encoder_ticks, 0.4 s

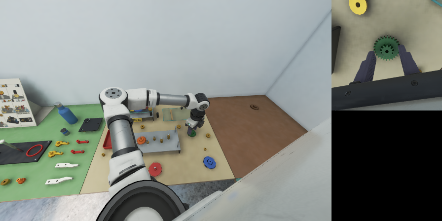R joints -5 99 99 114 85 79 55, 523 -348 34, 0 1 -100, 29 -96 -1, 43. Torso joints 556. Base. Camera 243 -35 590, 64 -31 -71, -43 -90 0
1988,3172,3171,3348,3017,2945,2676,43,556,0,0,2048

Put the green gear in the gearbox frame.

1990,3161,3188,3349,3035,2933,2666,43,556,0,0,2048
